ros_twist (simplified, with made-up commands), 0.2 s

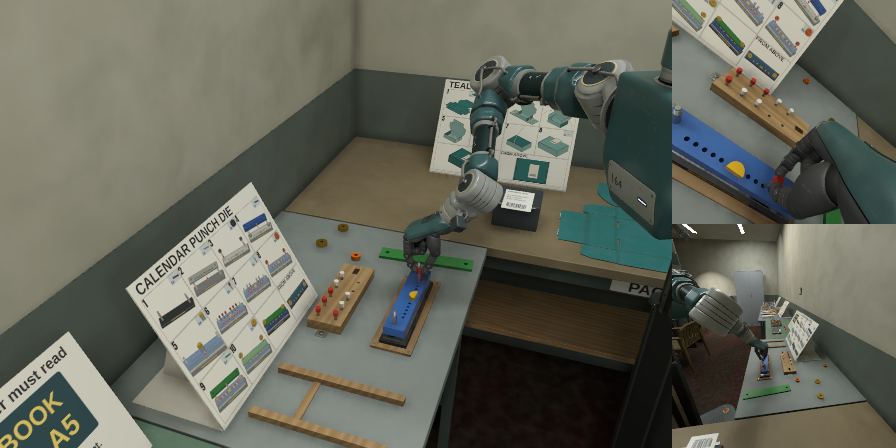R 363 -259 893, 1 1 -100, 88 -47 0, 0, tips 15 36 124, 16 57 125, 6 45 63, -10 43 55, -22 42 51. Base. Camera 676 831 1632, -10 -87 -49, -99 12 0

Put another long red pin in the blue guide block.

twist: {linear: {x: 0.004, y: -0.005, z: -0.003}, angular: {x: 0.00, y: 0.00, z: 0.00}}
gripper: {position: 0.000}
thumb: {thumb_x: 0.000, thumb_y: 0.000, thumb_z: 0.000}
index: {index_x: 0.000, index_y: 0.000, index_z: 0.000}
middle: {middle_x: 0.000, middle_y: 0.000, middle_z: 0.000}
ring: {ring_x: 0.000, ring_y: 0.000, ring_z: 0.000}
little: {little_x: 0.000, little_y: 0.000, little_z: 0.000}
cmd_vel: {linear: {x: 0.000, y: 0.000}, angular: {z: 0.00}}
